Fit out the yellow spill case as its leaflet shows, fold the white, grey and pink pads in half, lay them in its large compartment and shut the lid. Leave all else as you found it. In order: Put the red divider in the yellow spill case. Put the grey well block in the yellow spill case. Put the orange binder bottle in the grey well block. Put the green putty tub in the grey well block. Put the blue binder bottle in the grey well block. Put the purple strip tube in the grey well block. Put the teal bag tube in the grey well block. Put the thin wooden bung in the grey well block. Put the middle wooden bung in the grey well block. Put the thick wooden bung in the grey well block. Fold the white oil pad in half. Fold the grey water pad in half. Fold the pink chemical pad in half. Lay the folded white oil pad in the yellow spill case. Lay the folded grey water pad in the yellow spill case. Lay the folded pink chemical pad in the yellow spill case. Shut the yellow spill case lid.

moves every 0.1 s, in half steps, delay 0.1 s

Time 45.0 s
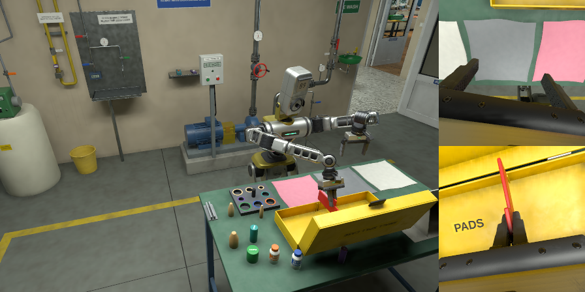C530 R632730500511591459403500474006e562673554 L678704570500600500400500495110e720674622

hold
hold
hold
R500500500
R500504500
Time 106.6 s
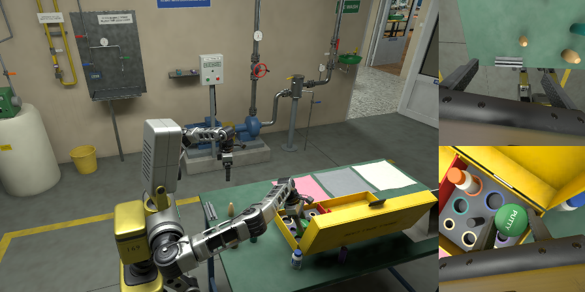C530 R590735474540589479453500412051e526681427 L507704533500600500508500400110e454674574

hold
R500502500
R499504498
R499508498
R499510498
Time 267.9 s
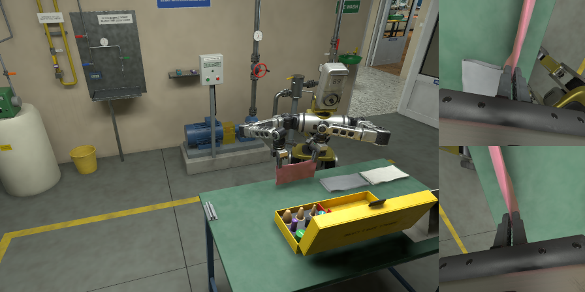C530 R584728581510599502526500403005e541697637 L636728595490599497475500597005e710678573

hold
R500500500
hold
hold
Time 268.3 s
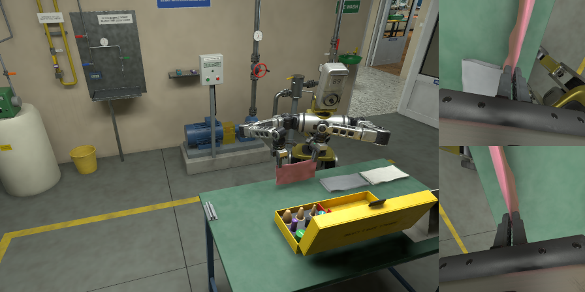C530 R584728581510599503526500403005e541697637 L636728595490599497475500597005e710678573

hold
hold
hold
hold
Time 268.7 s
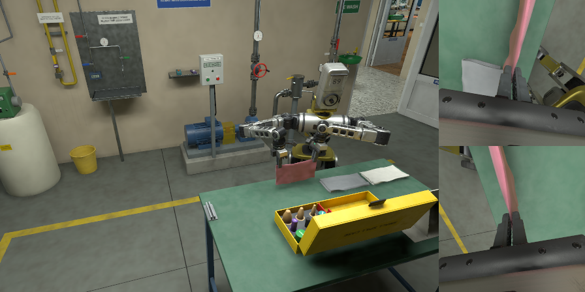C530 R584728581510599503526500403005e541697637 L636728595490599497475500597005e710678573

hold
hold
hold
hold
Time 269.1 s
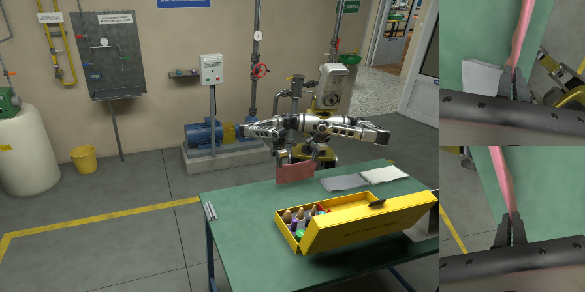C530 R584728581510599503526500403005e541697637 L636728595490599497475500597005e710678573

hold
hold
hold
hold
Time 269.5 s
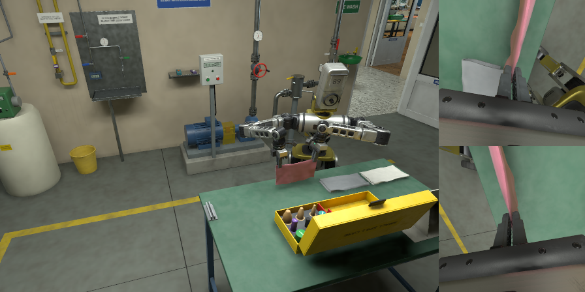C530 R584728581510599503526500403005e541697637 L636728595490599497475500597005e710678573

hold
hold
R501506497503500501500 L501506497
R501512493 L501514493503498501500
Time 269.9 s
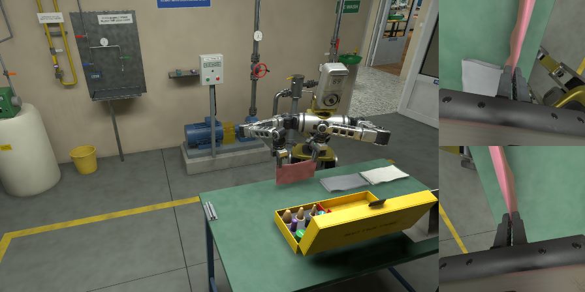C530 R584728581510599503526500403005e541697637 L636728595490599497475500597005e710678573

R503520489504500500500 L503520489505498502500
R504526486505500502500 L504524486505500502500
R505526484506500503500 L505524484505500502500
R504524482506500503500 L506524481508500502500
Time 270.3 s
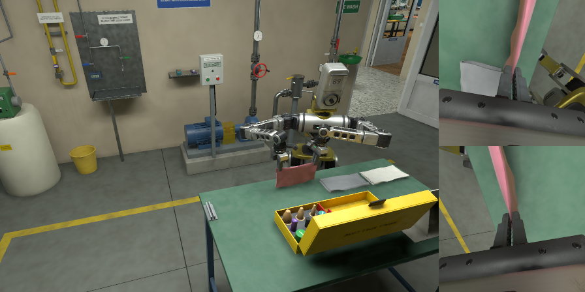C530 R585733579509599506526504403005e542698634 L637733593489599500474497597005e712681572

R504522482508500502500e513494474 L505522479509500504500
R506520481510500501500e513486474 L505522479511500503500
R505520479511500503500e516488471 L506520481510500501500
R505522479511500503500 L507520480510500501500
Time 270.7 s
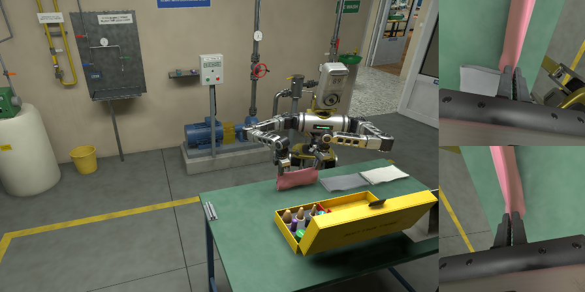C530 R586737575508599513525511404005e545697629 L638737588487599507474489596005e716686571

R505520479508500502500e517496473 L506520478511500503500
R505520479508500502500e517490473 L505520479511500503500
R505520479511500503500e521494468 L506520481510500501500
R505520479511500503500e522502470 L506520481510500501500
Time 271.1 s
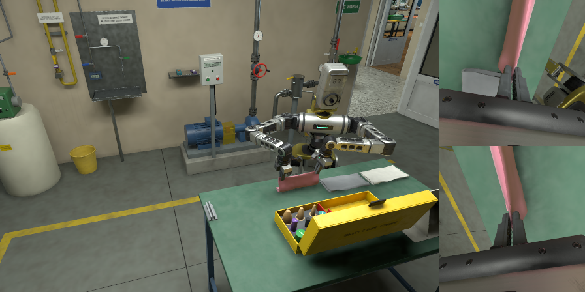C530 R587742570506598520525518405005e549696623 L639742584485598515474482595005e719691571

R506520481511500503500e523504471 L505522479511500503500
R506520481509500504500e523498471 L506520481511500503500
R505520479509500504500e528490471 L506520481509500504500e506510499
R505520479510500501500e529496470 L506520481509500504500e510518501
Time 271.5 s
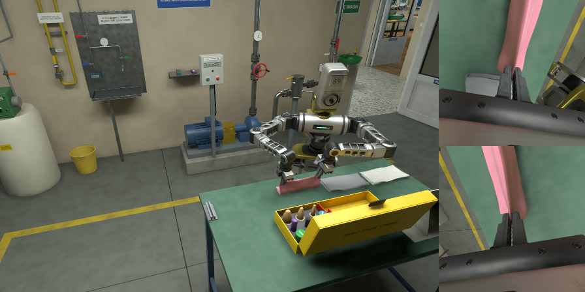C530 R588746566503596527525526407005e554696617 L641746580483596522475474593005e721696570

R505520479510500501500e529506470 L505520479511500503500
R506522481511500503500e532508471 L506522478510500501500
R506522481509500504500 L506520478510500501500
R506520481509500504500 L506520481510500501500
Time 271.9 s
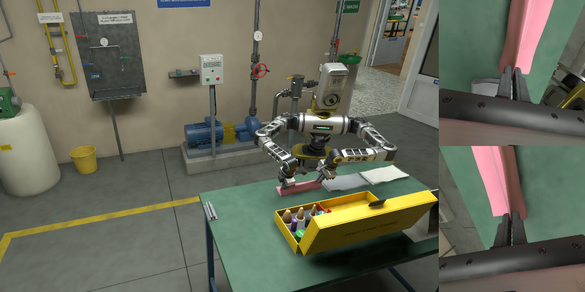C530 R589750561502594535524533409005e561696610 L642751575482594529476467591005e723700571

R505520479511500503500e539502472 L506520481511500503500
R505520479511500503500e544496469 L505520479511500503500
R505518479508500502500 L506520478511500503500
R505520479508500502500 L506518481508500502500
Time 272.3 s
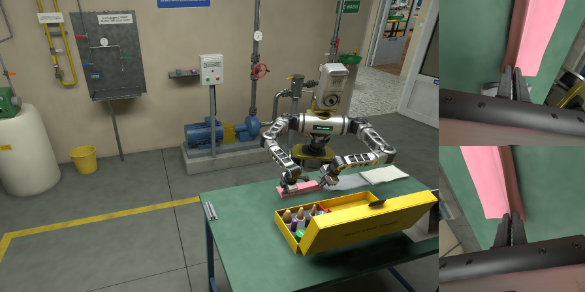C530 R590755557500591542523540412005e570697604 L643755571480591536476460588005e724704571

R505522479509500504500 L506520481508500502500
R505520479509500504500 L505518479508500502500
R504516482 L505514484507500501500
R502510487503498501500 L503510489
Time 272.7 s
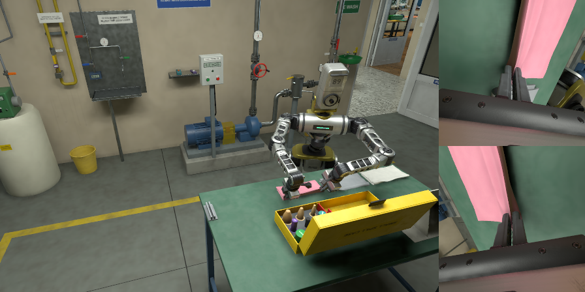C530 R591759553498588547522546414005e581700598 L644759567478588541477454586005e723707571

L502506495
L501504497
hold
L500502500501500502500
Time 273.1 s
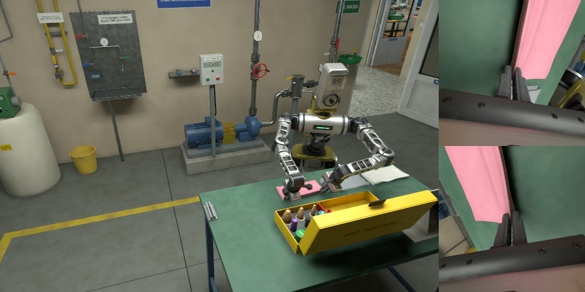C530 R592759552498588548523547415005e586701597 L644760565478588542477453585005e722708571

hold
hold
R500500500502502499525 L500498500500500500525
R500498500 L500496500
